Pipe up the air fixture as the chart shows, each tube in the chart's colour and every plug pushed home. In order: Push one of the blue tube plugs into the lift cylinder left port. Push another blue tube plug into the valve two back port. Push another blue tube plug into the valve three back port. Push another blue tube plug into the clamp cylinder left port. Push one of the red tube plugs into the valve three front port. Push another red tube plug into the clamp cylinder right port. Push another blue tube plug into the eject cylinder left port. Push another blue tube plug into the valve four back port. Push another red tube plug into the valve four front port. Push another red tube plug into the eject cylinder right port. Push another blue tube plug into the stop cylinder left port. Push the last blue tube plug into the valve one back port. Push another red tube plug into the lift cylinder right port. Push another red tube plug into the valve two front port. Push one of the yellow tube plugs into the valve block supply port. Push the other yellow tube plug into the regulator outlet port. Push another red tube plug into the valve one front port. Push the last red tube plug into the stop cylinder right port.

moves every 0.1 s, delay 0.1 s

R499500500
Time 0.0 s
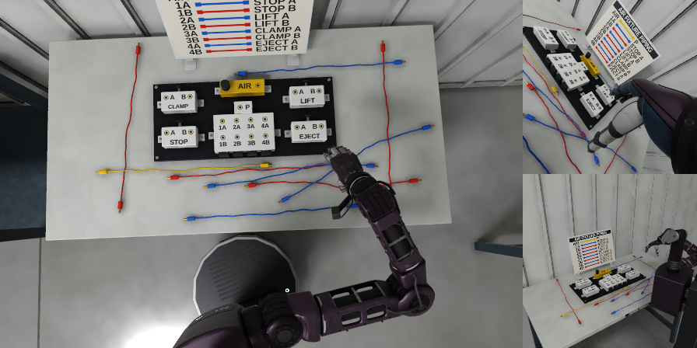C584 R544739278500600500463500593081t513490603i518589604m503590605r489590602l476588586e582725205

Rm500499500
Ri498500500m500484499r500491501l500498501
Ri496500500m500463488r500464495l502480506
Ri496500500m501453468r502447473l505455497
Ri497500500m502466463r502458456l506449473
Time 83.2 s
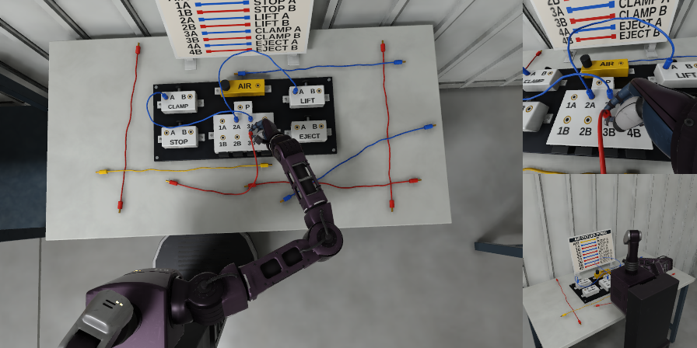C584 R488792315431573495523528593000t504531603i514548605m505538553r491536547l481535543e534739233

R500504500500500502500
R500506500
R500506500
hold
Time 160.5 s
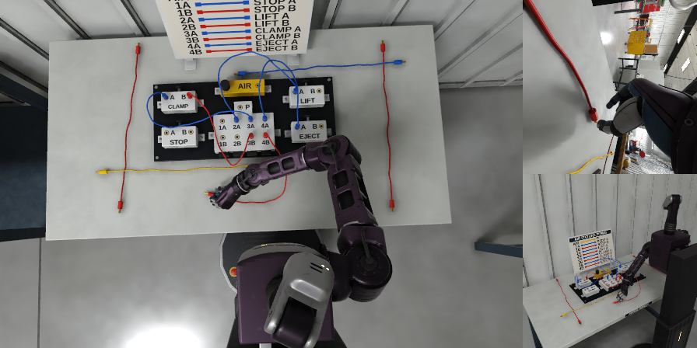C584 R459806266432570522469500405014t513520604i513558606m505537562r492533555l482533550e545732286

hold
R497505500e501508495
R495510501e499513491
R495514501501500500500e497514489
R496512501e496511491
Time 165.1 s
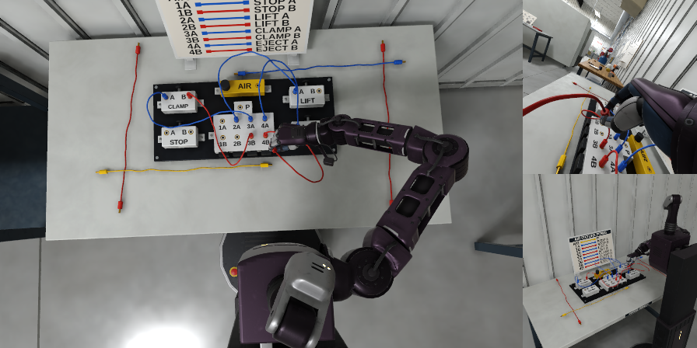C584 R511764301449583477415455527002t512528604i514549605m505538553r492536547l482535543e598701278

R555501536470525495500t504518493i502482491
R555501536470525496500t505520492i503480490e510489492
R555503536470526496500t504522490i502477488e510496490
R553508534471525495500t505522490e507504492
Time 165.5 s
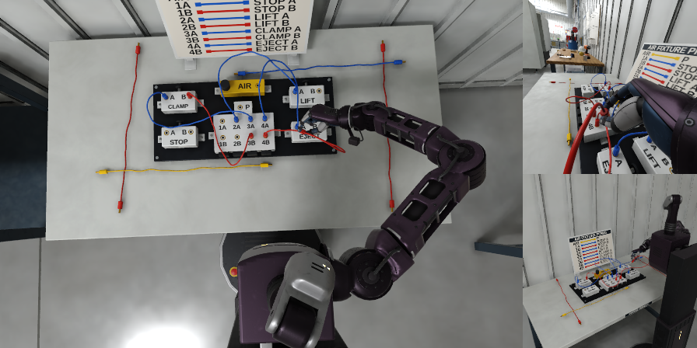C584 R532764314443573463429479567003t512528604i515548605m505538553r492536547l482535543e603696274

R544518527475521495500t506523490i503478489e501512497
R534529521479517496500e495519501
R518536511488511498500e490526506
R507540505
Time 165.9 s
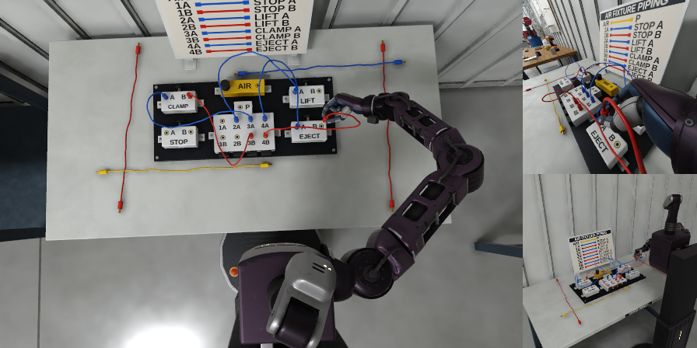C584 R547773323437565457446503584003t515528604i513548605m505538553r492536547l482535543e602702274

R500538500t501524490i505477489
R499534499
R499530499
R499525499
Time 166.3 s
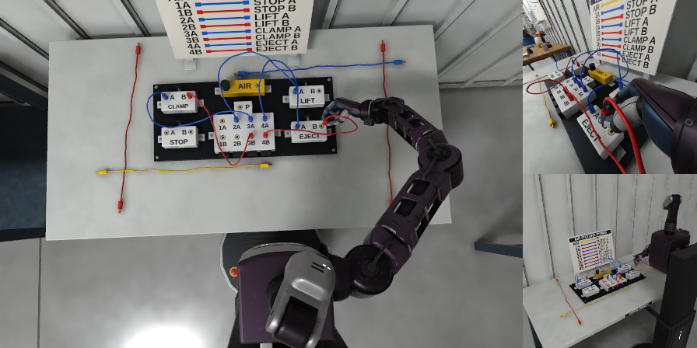C584 R547787323436565458447504585003t515528604i513548605m505538553r492536547l482535543e596713276

R498515499
hold
R499500499t500517494i503483493
Rt499511497i502489496m500500499
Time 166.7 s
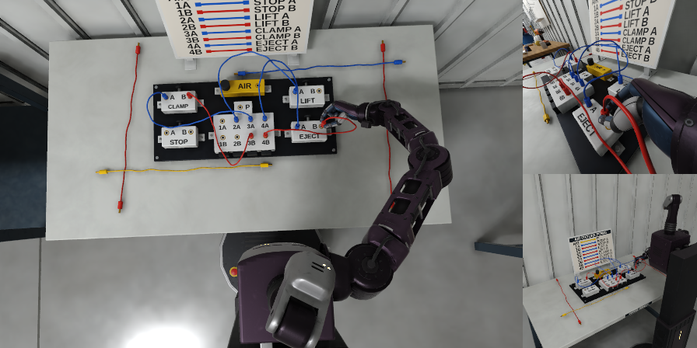C584 R547791323436565458447503585003t514528604i513548605m505538553r492536547l482535543e594716277

hold
Ri502488496
hold
hold
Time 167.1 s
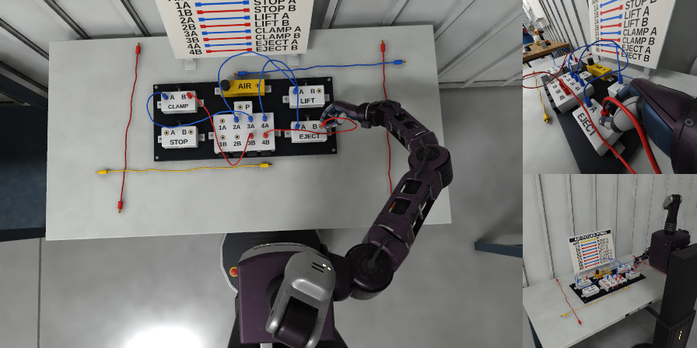C584 R547791323436565458447503585004t513527604i513548605m505538552r492536547l482535543e594716277

hold
R498501499503500497500
R497503499507500495500
R498504499506500495500
R499504499
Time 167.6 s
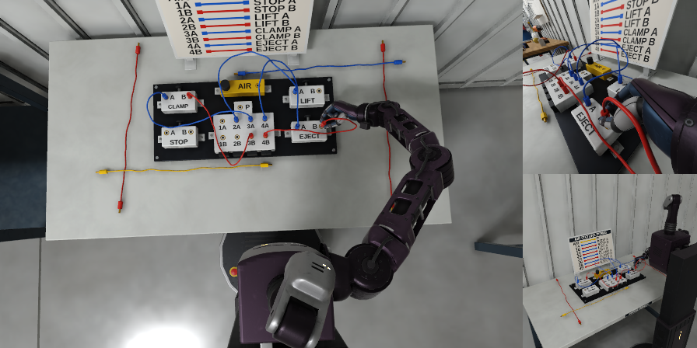C584 R546792323439569462447501585004t513527604i513548605m505538552r492536547l482535543e596715276

R499505500
R499505500
R498504499
hold
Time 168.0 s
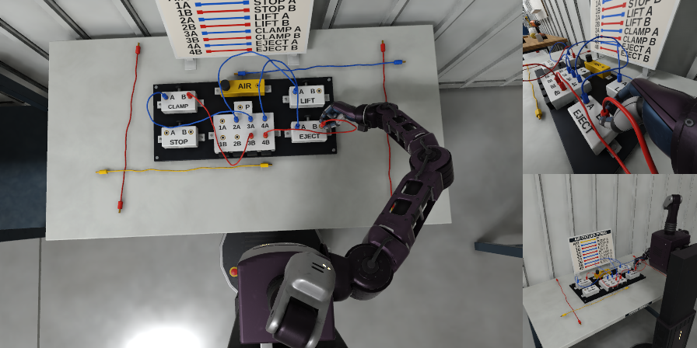C584 R547794323440570462448501585004t513527604i513548605m505538552r492536547l482535543e595717276

R499500499
hold
hold
hold
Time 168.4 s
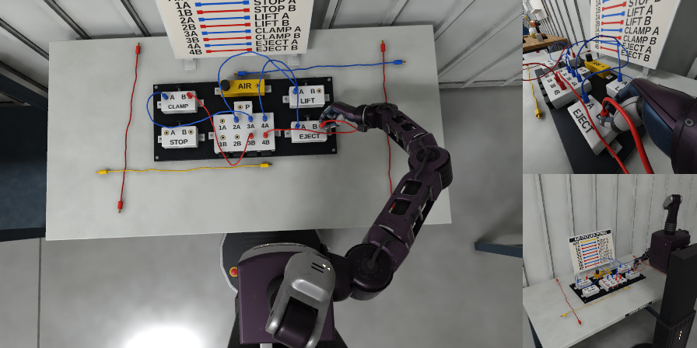C584 R546794323440570462448501585004t513527604i513548605m505538552r492536547l482535543e595717276

R499502499
R499504499
R499505499
R499505499t501515495i503486494m500500501
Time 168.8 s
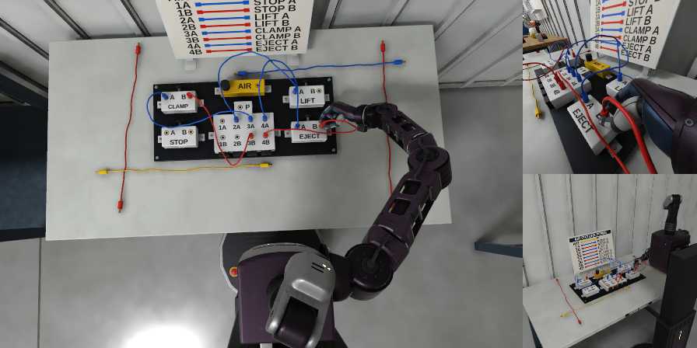C584 R546795323440570462447501585004t513527604i513548605m505538552r492536547l482535543e594718276

R500505499t501517494i503483493
R500505499t501520493i503481492
R499504499t501522491i503479490
R499505498t501525490i504477489
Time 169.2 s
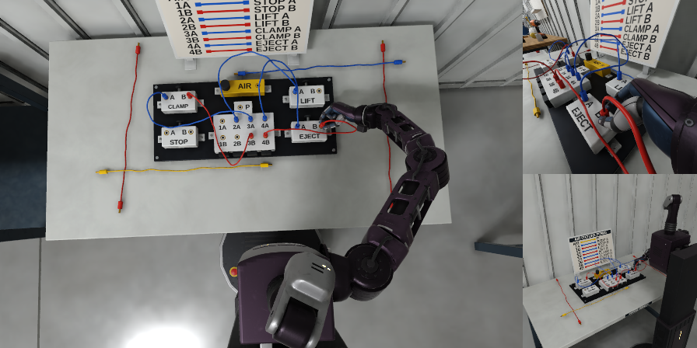C584 R547796323440570462448501585003t514527604i513548605m505538553r492536547l482535543e593719276

R499506498t502525489i505476488
R500508498t501525489
R500509498
R500510497
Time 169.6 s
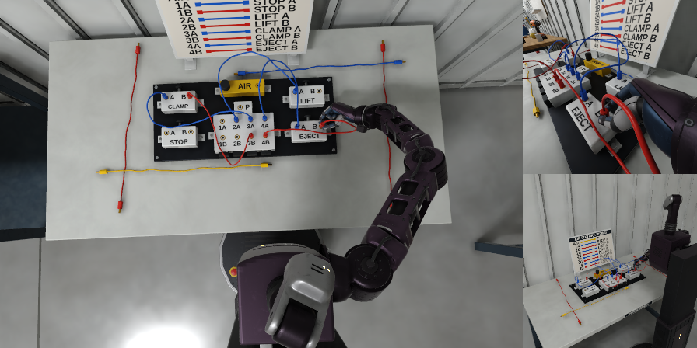C584 R547796323439570462448500585003t515528604i514548605m505538553r492536547l482535543e593720276

R500511497
R500510497
R500510497
R500511497
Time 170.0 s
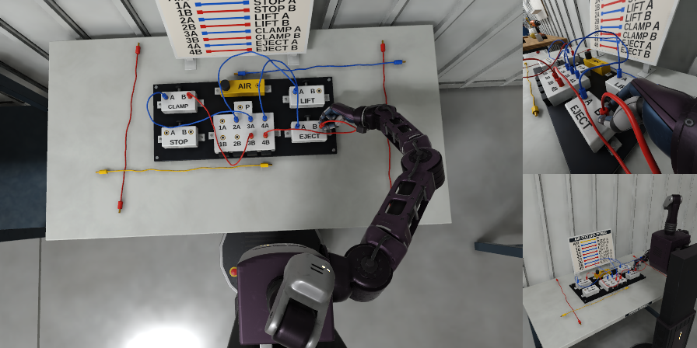C584 R547798323439570463448500585002t515528604i514548605m505538553r492536547l482535543e592721276

hold
hold
hold
R499503498
R498499498
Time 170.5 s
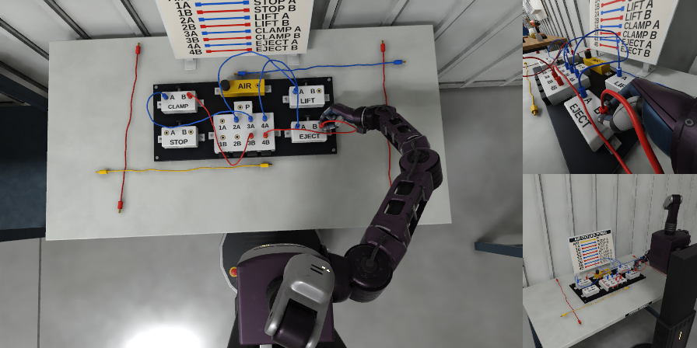C584 R547799323439570463448500585002t516528604i513548605m505538553r492536547l482535543e591722276

R498497499
R498497499t500519493i504481492
R499497499t501506498i501493498
Rt501499500i500501500
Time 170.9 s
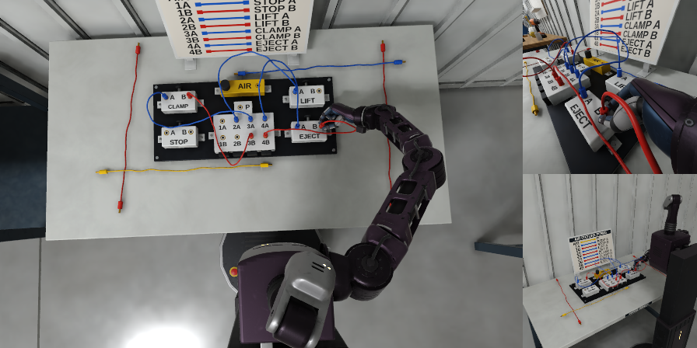C584 R547798323440570462448501585003t515528604i513549606m506538553r492536547l482535543e593720276

Rt501497500i500503500
Rt501496500i500504500
Rt499493500i499508499m500498503r500498502l501498502
Rt498496500i500506499m500499503r500499503l501498503
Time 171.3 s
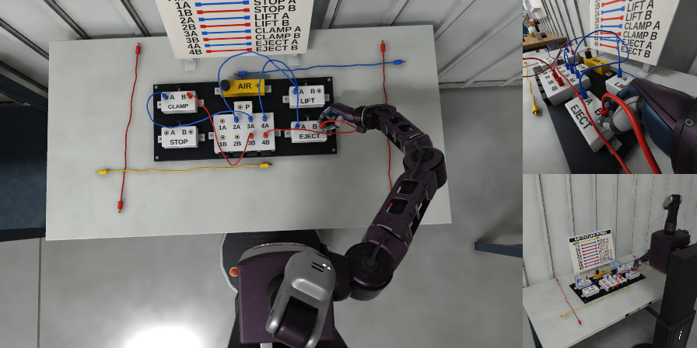C584 R547797323440570462448501585009t516524604i513553606m506538553r492536547l482535543e593720276

Rm500499506r500498506l500499504
Rt498500500i500501500
Rm500500505r500500503l500500502
Rm500500502r500500502
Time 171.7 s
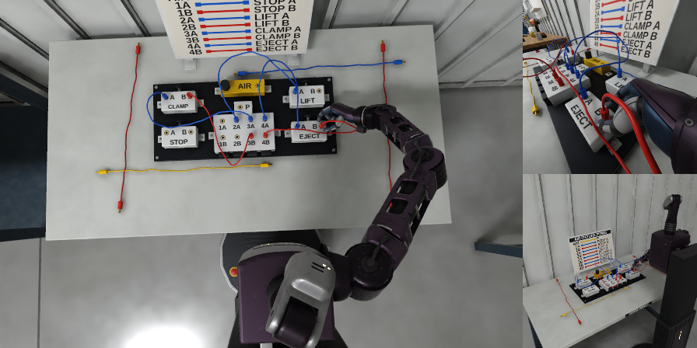C584 R547797323440570462448501585014t513521604i513558605m506536559r492534553l482533547e593720276

Rm500500502r500500502l500500501
Rm500500502l500500501
Rl500500501
Rl500500501
hold
R501496501l501500501
R505488504
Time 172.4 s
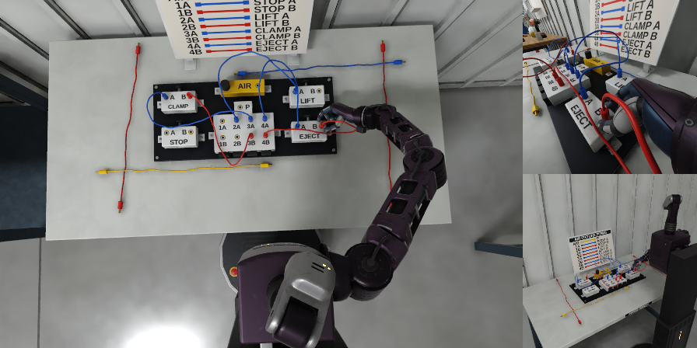C584 R547797323440570462448501585014t513521604i513558605m506536563r492534555l482533549e593720276

R509477506
R511467506
R511457506
R509446505
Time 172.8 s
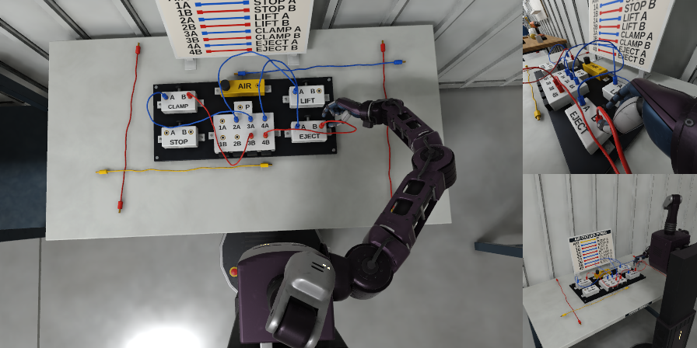C584 R551786326440571462448501585014t513521604i513558605m506536563r492534555l482533550e598711276

R507440504
R505440502
R502449501
R500462500
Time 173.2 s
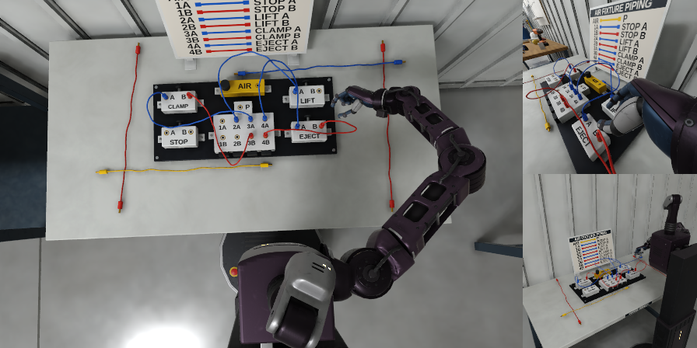C584 R553765327440571463448501585014t513521604i513558605m506536563r492534555l482533550e605696272

R499477500
R499489500
hold
hold
